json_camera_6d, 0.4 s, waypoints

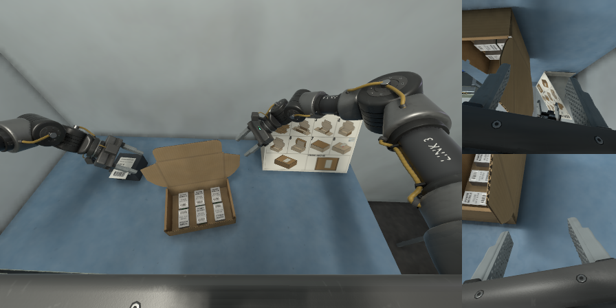R 51 -33 734, -69 58 43, -41 -81 42, 70. L -369 31 684, 71 38 60, 6 -87 48, 70. Base. Head 0 52. Camera 753, 0 -62 -79
{"right": {"position": [0.051, -0.033, 0.734], "rotation": [-0.596, -0.110, -0.795, -0.415, -0.806, 0.423], "gripper": 0.070}, "left": {"position": [-0.369, 0.031, 0.684], "rotation": [-0.705, 0.307, 0.639, 0.059, -0.873, 0.484], "gripper": 0.070}, "base": [0.000, 0.000, 0.000], "head": [0.001, 0.907]}

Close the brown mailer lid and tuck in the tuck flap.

{"right": {"position": [0.039, -0.027, 0.727], "rotation": [-0.596, -0.097, -0.797, -0.415, -0.813, 0.409], "gripper": 0.070}, "left": {"position": [-0.355, 0.032, 0.681], "rotation": [-0.705, 0.296, 0.645, 0.059, -0.882, 0.469], "gripper": 0.070}, "base": [0.000, 0.000, 0.000], "head": [0.001, 0.906]}
